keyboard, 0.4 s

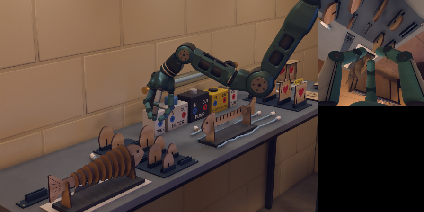R -13 547 1700, -21 94 -27, 79 0 -62, 22, tips 0 -20 152, 17 10 152, -16 9 152. Base. Camera 711, 0 29 96, 100 0 0

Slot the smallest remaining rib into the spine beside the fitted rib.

B 82 -2 -2.8
